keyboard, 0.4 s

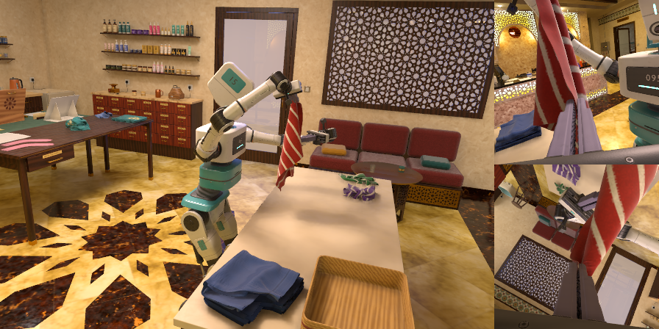R 253 213 1785, 43 40 81, -89 34 30, 2. L 306 440 1880, -79 3 -61, -61 0 80, 5. Base. Camera 857, 1 30 95, 100 -5 0

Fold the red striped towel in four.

L> x3
